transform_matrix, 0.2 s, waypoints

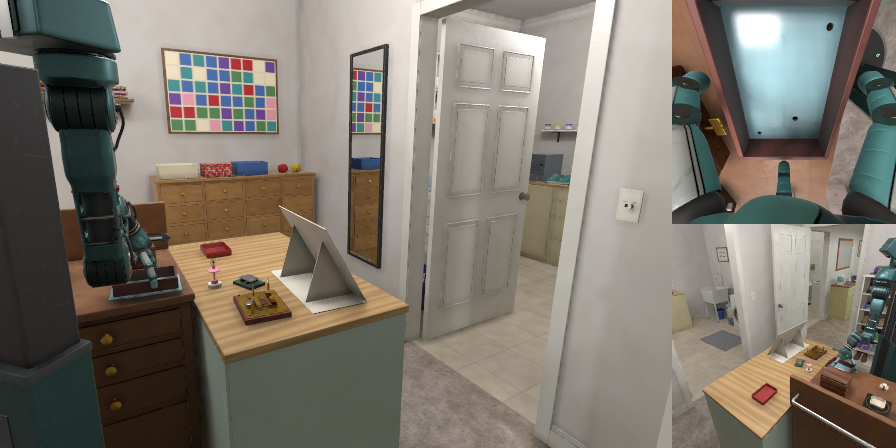R 382 220 103, 0 0 -100, -98 -20 0, 148, tips 0 -93 147, 81 47 147, -80 46 147. Base. Camera -525 -694 545, 93 29 -23, 30 -96 1
matrix: 0.202 -0.979 -0.004 0.382 -0.979 -0.202 0.000 0.220 -0.001 0.004 -1.000 0.103; gripper: 0.148; thumb: 0.000 -0.093 0.147; index: 0.081 0.047 0.147; middle: -0.080 0.046 0.147
base: 0.000 0.000 0.000

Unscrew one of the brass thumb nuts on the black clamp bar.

matrix: 0.185 -0.983 -0.004 0.382 -0.983 -0.185 0.000 0.218 -0.001 0.004 -1.000 0.130; thumb: 0.000 -0.081 0.153; index: 0.072 0.042 0.153; middle: -0.071 0.041 0.152
